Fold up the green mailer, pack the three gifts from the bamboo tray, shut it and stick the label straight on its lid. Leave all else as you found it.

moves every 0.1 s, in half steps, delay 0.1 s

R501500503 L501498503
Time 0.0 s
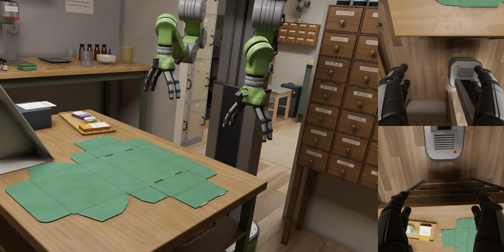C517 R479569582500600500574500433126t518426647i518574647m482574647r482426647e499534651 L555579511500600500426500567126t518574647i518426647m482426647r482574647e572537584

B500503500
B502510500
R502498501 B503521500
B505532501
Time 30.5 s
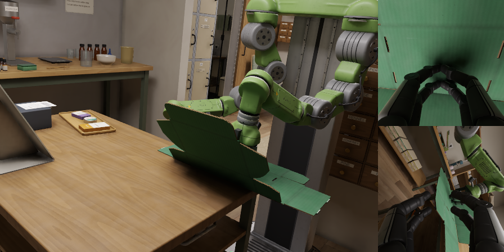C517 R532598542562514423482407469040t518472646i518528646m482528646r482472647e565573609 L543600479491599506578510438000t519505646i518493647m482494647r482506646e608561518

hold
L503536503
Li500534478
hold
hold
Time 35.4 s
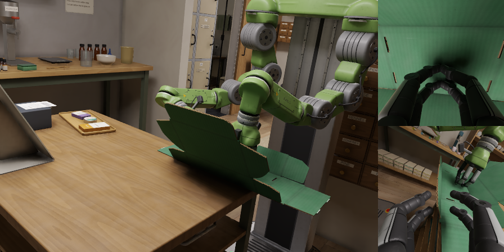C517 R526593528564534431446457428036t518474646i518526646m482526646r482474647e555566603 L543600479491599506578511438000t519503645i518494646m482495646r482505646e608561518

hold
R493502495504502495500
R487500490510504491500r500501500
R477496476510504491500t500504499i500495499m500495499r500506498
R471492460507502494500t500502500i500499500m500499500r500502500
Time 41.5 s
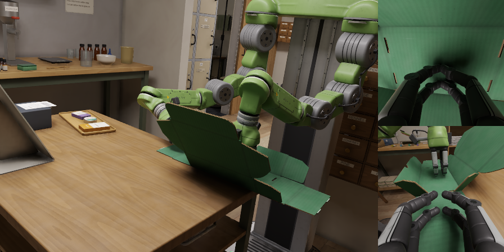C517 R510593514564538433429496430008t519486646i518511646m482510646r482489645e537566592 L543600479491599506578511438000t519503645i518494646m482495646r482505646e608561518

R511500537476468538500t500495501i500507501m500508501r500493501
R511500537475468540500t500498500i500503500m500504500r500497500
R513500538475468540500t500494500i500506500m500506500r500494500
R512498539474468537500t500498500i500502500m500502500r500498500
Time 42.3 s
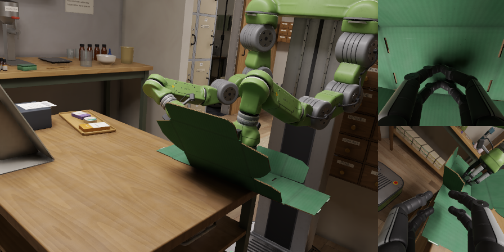C517 R515593531565553446484440421031t519476647i518523647m482524647r482477647e543565597 L543600479491599506578511438000t519503645i518494646m482495646r482505646e607561518

R510504523485480522500
Ri500502500
R498502499500498500500r500499500
hold
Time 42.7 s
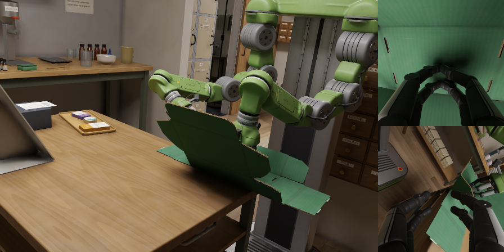C517 R518593537563558449506431428040t519472647i518527647m482528647r482473647e547563600 L543600479491599506578511438000t519503645i518494646m482495646r482505646e607561518

hold
R495526485e494506493
R490548472e486516488
R483542463
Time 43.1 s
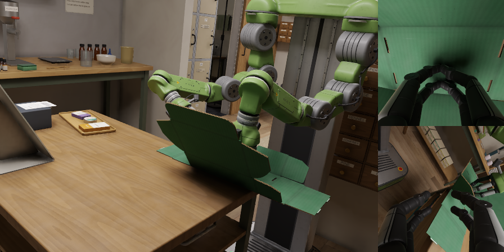C517 R517595536563558449506431428040t519472647i518528647m482528647r482472647e547563600 L543600479491599506578511438000t519503645i518494646m482495646r482505646e607562518

R476520462
R472502463
R474494464
R483462474500500500500
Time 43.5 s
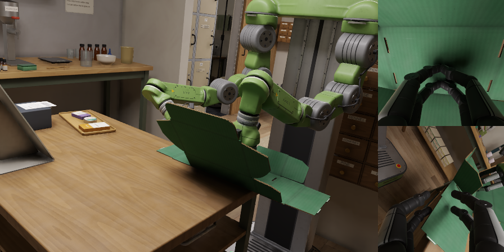C517 R513600529564558449506431428040t519472647i518528647m482528647r482472647e541565595 L543600479491599506578511438000t519503645i518494646m482495646r482505646e607562518

R496428483500498496500
R510408485496498494500
R521410480495500491500
R535418471495500491500
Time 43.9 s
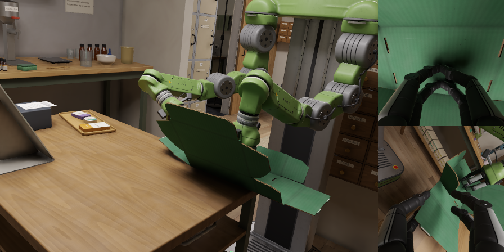C517 R512588525566556449505430429040t519472647i518528647m482528647r482470647e538558593 L543600479491599506578511438000t519503645i518494646m482495646r482505646e607562518

R545430462495500491500r500503499
R555444453493500491500
R561454449493500491500
R567470447493500491500r500504499
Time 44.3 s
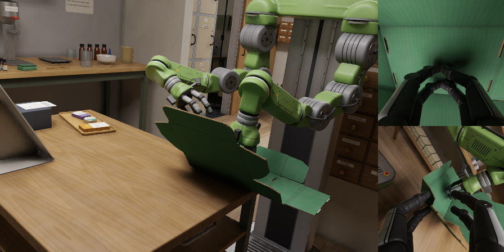C517 R521573518568550447501427432040t519472647i518528647m482528647r482470647e542553592 L543600479491599506578511438000t519503645i518494646m482495646r482505646e607562518

R567486447493500491500
R558502452494500493500
R543504463496500494500r500504500
R501488496
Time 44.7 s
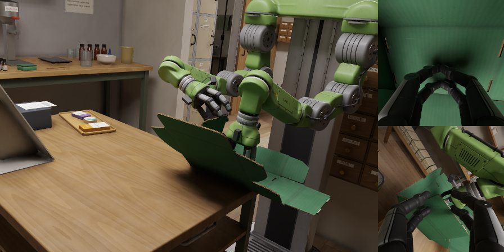C517 R534568508571544445497424435040t519472647i518528647m482529647r482471646e547556590 L543600479491599506578511438000t519503645i518494646m482495646r482505646e607562518

R461464527498500499500t500502500i500498500m500498500
R443452544498502506500t500503499i500495499m500495499r500503500
R446452543501504513500t500508498i500488497m500488497r500509498e485474511
R454452540503506520500t500515496i500478493m500478493r500520494e487486510 Le508518507
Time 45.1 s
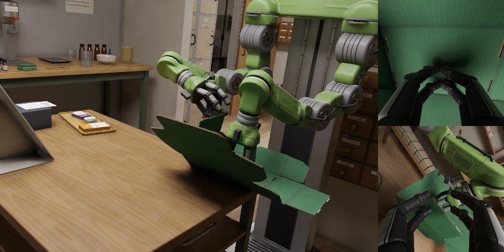C517 R530563511571544444497423436037t519473646i518526647m482527647r482474646e545553591 L543600479491599506578511438000t519503645i518494646m482495646r482505646e607562518

R462456536502508522500t500522492i500470487m500470487r500530487e490492509 Le508516507
R476474523502506516500t500496502i500507503m500507503r500494503e497494507
Rr500484506e499496502
hold
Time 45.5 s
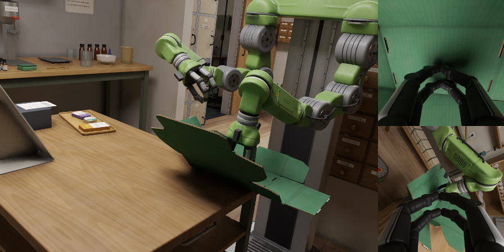C517 R522554518561553441504424435000t519489642i518505640m482507641r482493641e543551593 L543600479491599506578511438000t519503645i518494646m482495646r482505646e607562518

hold
R517508483500492511500t500502500i500499500m500499500r500501500 L506516507
R535518467502484522500t500505499i500493498m500493498r500507498 L507498505
R544524460502480527500t500502500i500498500m500498500r500502500 L515472495500498506500
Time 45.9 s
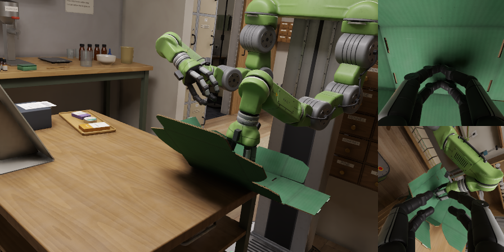C517 R523555517561555443507424435029t519477647i518522647m482522647r482478646e544551592 L543600479491599506578510438000t518503645i518494646m482495646r482505646e607561518

R544524460503480529500t500504500i500496500m500496500r500503500 L526442484497496518500m500532479r500469480
R539532456505476535500t500504501i500497501m500497501r500502501 L541418473494494530500t500485491i500525485m500524485r500477486
R532544448510474541500m500496500r500503500e508492449 L548414466495492535500t500496497i500511495m500509495r500491495
R521556437514472545500t500505500i500496500m500495500r500504500e507486440 L548426461498488532500t500508501i500494500m500493500r500507500
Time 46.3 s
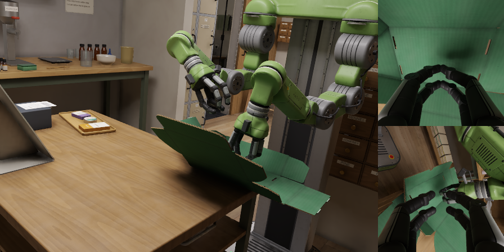C517 R531561508556569454533430436018t519483646i518517646m482517646r482482646e546552586 L547590476481598504578518440000t519504646i518494646m482495646r482505646e613560518

R515566431517472548500t500506500i500495500m500495500r500504500e510490433 L544444460507480526500t500504501i500497500m500497500r500504501
R515572431517472548500i500495500m500496500r500504501e516496433 L540468460523468513500t500508501i500492501m500492501r500508501e521498491
R518572434518476546500t500505500i500495500m500495500r500504500 L537484461537456500500t500503501i500496501m500496501r500504501
R523574442520486541500t500505500i500495500m500495500r500505500 L534494464544452492500t500506500i500493500m500493500r500506500
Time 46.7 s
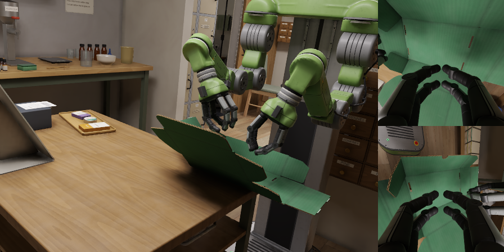C517 R534575495538588473565453440007t519489647i518512647m482512647r482486646e548550573 L556578468462593504581535453004t519510647i518490646m482490646r482510647e622559516

R528576451522496537500t500505500i500495500m500495500r500505500 L535500467546450493500t500501500i500498500m500498500r500502500
R530576458523500535500t500504500i500495500m500495500r500505500 L537502467546450493500t500504500i500495500m500495500r500505500
R528572462521500532500r500505500 L535502467544450492500t500502500i500498500m500498500r500502500e512452464
R519562473513500520500t500506497i500492496m500493497r500507497 L535502467544450492500t500504500i500496500m500496500r500504500
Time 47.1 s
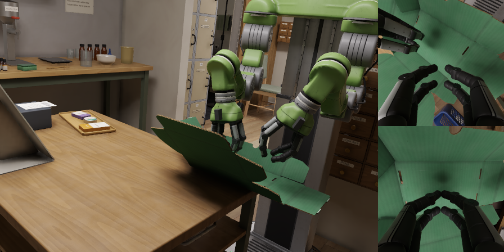C517 R539591485515598490578482440000t519494647i518508647m482507647r482492647e554553560 L563577460463590521592539497014t519515647i518485647m482485647r482515647e624549509

R509550489505502509500t500505498i500493497m500494498r500506498 L535504467543450494500t500502500i500498500m500498500r500502500
R502542501t500505498i500493497 L534506469543450494500t500504500i500496500m500496500r500504500
R500536504m500494497r500505498 L532504470543450494500t500502500i500498500m500498500r500502500
R500538506t499512494i500481491m500483491r500516492 L531506467544450492500t500503500i500496500m500497500r500504500e518488460
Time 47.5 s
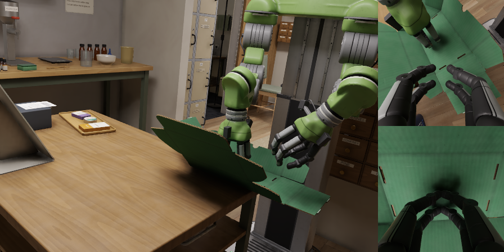C517 R541600480505600497579494439000t519495647i518507647m482506647r482494646e557555555 L569578454458584533588530536020t519518647i518482647m482482647r482518647e627541501

R500538504t499520489i500470482m500472482r500527483 L529510464546450493500i500498500r500502500e518502460
Rt500523486i500465478m500467478r500531479e502518505 L521514463545452495500t500503500i500497500m500497500r500503500e519514464
Rt500522487m500468479r500531480e501514507 L512518466545454496500e517518468
Ri500466479 L500522468541458499500i500498500m500498500r500502500
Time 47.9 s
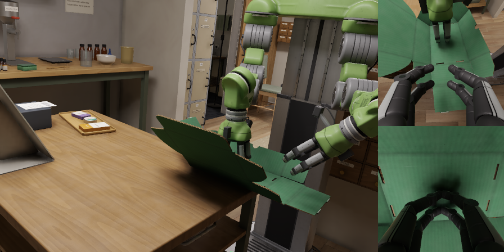C517 R541600480505600496579493439000t519497645i518507646m482504646r482495645e557555555 L576579447446572543567505574028t519522647i518478647m482478647r482522647e631540493

L490528470540460501500t500502500i500498500m500498500r500502500
L486532471542462504500
L481534471542462504500i500498500m500498500r500502500
L480534470540462503500
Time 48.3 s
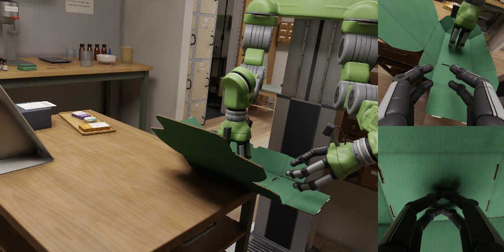C517 R541600480505600496579493439000t519497645i518506646m482504646r482495645e557555555 L575584441433558546543480588033t519524647i518476647m482476647r482524647e633542487

L480536470540462503500t500501500m500498500r500502500
L480538468541462506500i500499500r500501500
L482536469539464505500
L489524480523476503500
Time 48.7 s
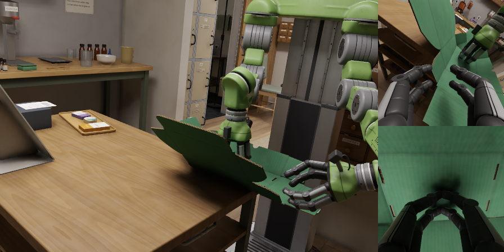C517 R541600480505600496579493439000t519497645i518506646m482504646r482495645e557555555 L571590435420542542521454586035t519525647i518475647m482474647r482526647e635545482

Le504550512
L496502499500498500500
hold
hold
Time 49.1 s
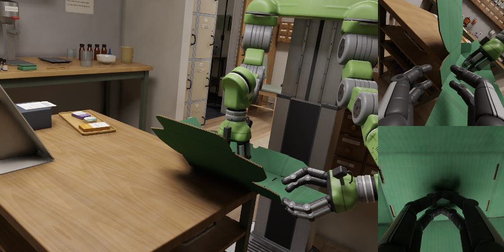C517 R541600480505600496579493439000t519497645i518506646m482504646r482495645e557555555 L569593432415537537513446583036t519526647i518474647m482474647r482526647e635547481

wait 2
L496502499
hold
L496502499
hold
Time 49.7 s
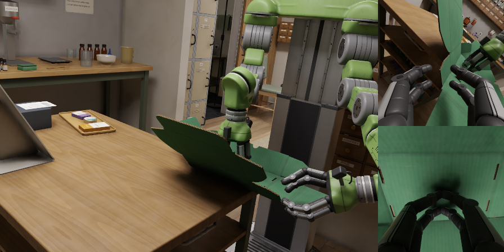C517 R541600480505600496579493439000t519497645i518506646m482504646r482495645e557555555 L569593432415537537513446583036t519526647i518474647m482474647r482526647e635547481

hold
L485502511e494516515
L471504523e491528529
L467506530501500498500e488538534
Re501518507 L471502529t500499500i500501500m500501500r500499500e493538534
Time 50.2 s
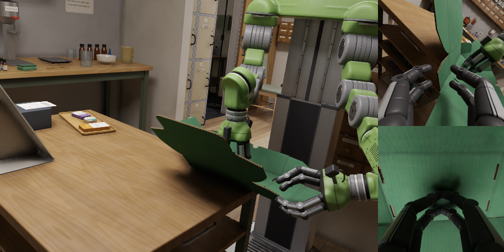C517 R541600480505600496579493439000t519497645i518506646m482504646r482495645e557555555 L566594435415537537513446583036t519526647i518474647m482474647r482526647e634550483

L492494536495504502500e503532542
L514484540489506506500e515528549
L527480545484508507500t500495498i500507498m500507498r500494498
L526482549482508508500t500497500i500501500m500504500r500497500
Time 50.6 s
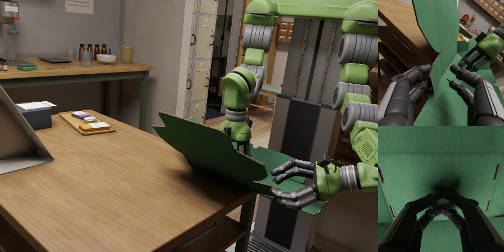C517 R541600480505600496579493439000t519497645i518506646m482504646r482495645e557554555 L566592443415538537515450586035t519525647i518474647m482475647r482525647e634556492

L516488552478510511500t500495499i500507498m500507498r500494498
L504494555478512511500t500492497i500514495m500513495r500488496
L491498555478514511500t500485494i500524491m500522491r500478491
L479500552478512511500i500522491m500518492
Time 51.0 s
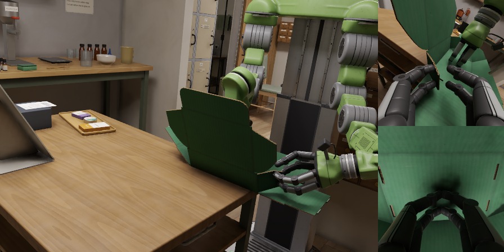C517 R541600480505600496579493439000t519497645i518506646m482504646r482495645e557554555 L568589454415538537524466591017t519516644i518483644m482486643r482514644e638561504

L468502543486508507500t500498499i500507498m500504499r500496499
L457504537t500500502i500498503m500498503r500502503
L457504526
L466506514t500498501i500499502m500502501r500498501
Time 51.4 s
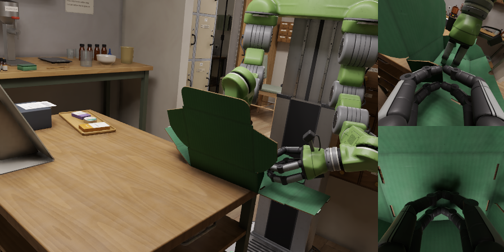C517 R541600480505600496579493439000t519497645i518506646m482504646r482495645e557554555 L562589463415538537529475592000t519510643i518494641m482492642r482508642e637565512

L500508494t500506503i500490505m500492504r500508504
L533512477i500488505
L552514467i500488505
L555514466i500492503
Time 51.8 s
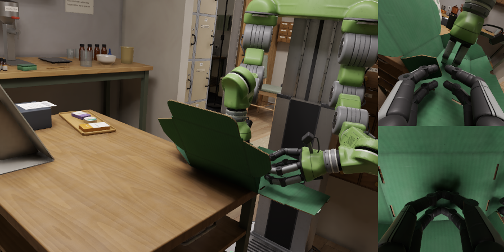C517 R541600480505600495579493439000t519497645i518506646m482504646r482495645e557554555 L564591461415538538529475592015t519515646i518484647m482486646r482514646e637565512

L555512466i500497501
L557514467497502501500t500503500i500500499m500497500r500503500
L562512469482506508500m500496500r500504500
L570506470465512516500m500498500r500503500
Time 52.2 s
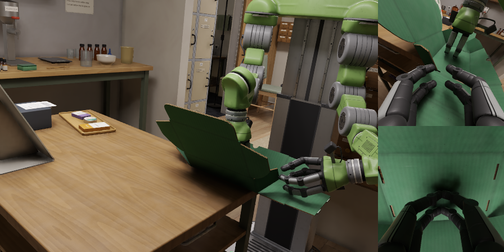C517 R541600480505600495579493439000t519497645i518506646m482504646r482495645e557554555 L576593455415537538531477592021t519517647i518480648m482483647r482517647e640563507

L574502478455518521500t500505500i500497499m500495500r500505500
L571502490452518522500t500503500i500498499m500497500r500503500
L561502525452518522500t500505500i500495500m500495500r500505500
L553500560452518522500t500502500i500497500m500497500r500503500
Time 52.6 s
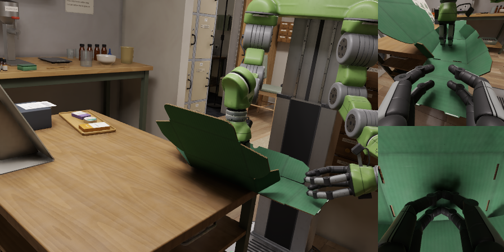C517 R541600480505600496579493439000t519497645i518506646m482504646r482495645e557554555 L592593451414536535542512590027t519522647i518479646m482479647r482521647e646564505

L547498588452520522500t500504500i500496500m500496500r500504500
L540498594455518521500
L522500563471514514500
hold
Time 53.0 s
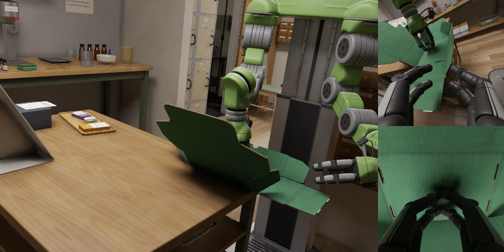C517 R541600480505600496579493439000t519497645i518506646m482504646r482495645e557554555 L601593469412535533547546575035t519526647i518475647m482475647r482525647e649567522

hold
L496502499
hold
L493502501
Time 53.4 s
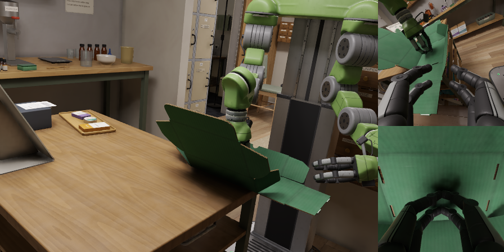C517 R541600480505600496579493439000t519497645i518506646m482504646r482495645e557554555 L602593470413534535548548573036t519526647i518474647m482474647r482526647e649567524

L479504509503510499500
L465504518503520499500
L456502523503526499500
L455502521504524500500t500498500i500501500m500501500r500499500
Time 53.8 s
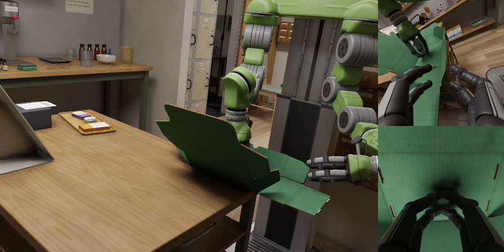C517 R541600480505600496579493439000t519497645i518506646m482504646r482495645e557554555 L597593473417534543555547569036t519526647i518474647m482474647r482526647e648566522

L458496496505514498500t500496499i500505499m500506499r500494499
L461490474509504495500t500498500i500502500m500503500r500498500
L461486463511496494500t500497499i500504499m500505499r500495499
L458486464513494490500t500491497i500512496m500512496r500488496
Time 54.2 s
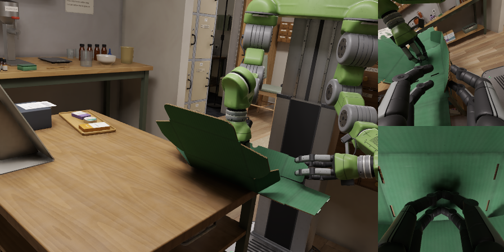C517 R541600480505600495579493439000t519497645i518506646m482504646r482495645e557554555 L589592471421534552562542566031t519524646i518477646m482478646r482523646e645563516

L451490476513492490500t500483494i500523491m500522491r500477491
L447494487515492491500t500478491i500529486m500528486r500471486
L447498502515492491500t500486494i500516492m500516492r500484492
L446498517515492491500t500488497i500507499m500513496r500495500
